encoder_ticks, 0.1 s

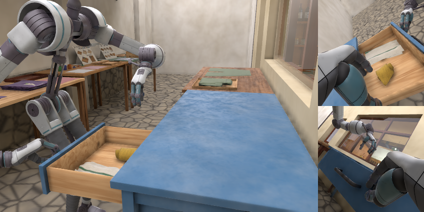R joints -29 16 37 102 132 -77 -112, 204 -412 747, 55 53 -64, 46 45 77, 3, tips 21 45 153, 30 71 155, 7 66 152. L joints 79 40 -76 127 68 -61 -3, 465 -58 933, 0 -1 -100, -8 100 -1, 76, tips 21 -10 153, 30 -106 155, 6 -106 154. Torso joints 496. Base. Camera 931 -1254 1272, -28 92 -28, 96 28 -2
1715,2227,2464,3210,3548,1171,776,3,21,45,153,30,71,155,7,66,152,2946,2500,1180,3490,2825,1355,2009,76,21,-10,153,30,-106,155,6,-106,154,496,0,0,2048

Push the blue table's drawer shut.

1768,2257,2437,3204,3528,1215,814,6,21,44,153,30,71,155,6,73,155,2945,2499,1179,3486,2827,1357,2006,76,21,-10,153,30,-106,154,6,-106,154,497,0,0,2048
